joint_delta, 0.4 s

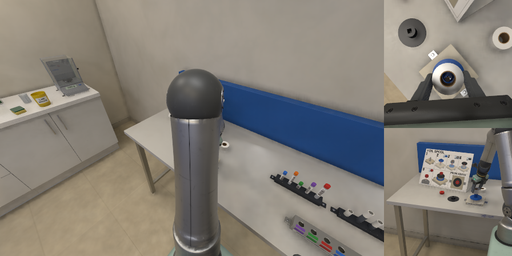R joints 39 16 -25 125 32 29 127, 287 -385 91, 25 -17 -95, -58 -81 -1, 57. Torso joints 492. Base. Camera -11 84 667, 51 -60 -61, -76 -65 0

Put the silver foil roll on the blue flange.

R494515496494491504511490 B500500500
